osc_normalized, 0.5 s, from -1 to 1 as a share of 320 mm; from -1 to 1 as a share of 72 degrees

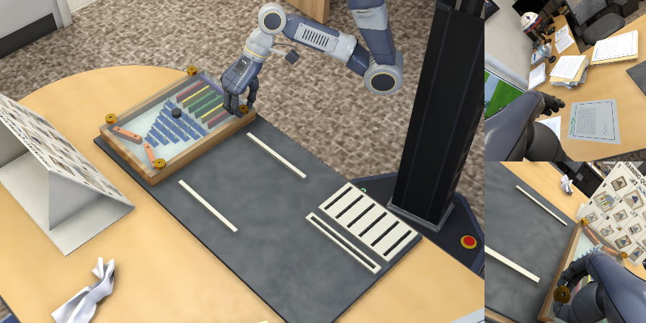R 272 -396 70, -1 1 -100, 97 -25 -1, 20, tips 15 29 124, 24 64 125, 6 63 125, -9 40 61, -21 39 54. L 370 334 413, 0 0 -100, -100 0 0, 96, tips 15 12 123, 21 -106 124, 4 -106 125, -13 -107 122, -28 -104 102. Base. Camera 1179 297 1189, -52 -40 -76, -58 82 -4

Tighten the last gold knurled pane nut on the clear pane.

[0.003, 0.003, -0.001, 0.001, 0.004, -0.726, 0.90, 0.000, 0.000, 0.000, 0.000, 0.000, 0.000, 0.000, 0.000, 0.000, -0.002, 0.003, -0.009, -0.002, 0.006, -0.007, 0.000, 0.001, 0.000, 0.000, 0.000, 0.000, -1.00, 0.000, 0.000, 0.000, 0.000, 0.000, 0.000, 0.000, 0.000, 0.000, 0.000, 0.000, 0.000, 0.000, 0.000, 0.000, 0.000, 0.000, 0.000]
